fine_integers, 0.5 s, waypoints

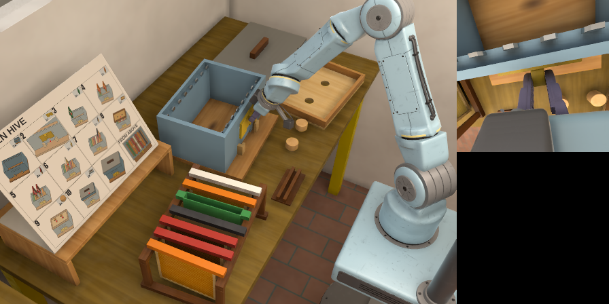R 570 -85 132, 45 4 -89, 9 -100 0, 18. Camera 94 917 1125, 34 -61 -72, -87 -49 0
56963,-8548,13174,-30347,-1302,-7286,1771

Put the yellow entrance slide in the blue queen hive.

56940,-8501,12520,-30352,-1303,-7287,1165
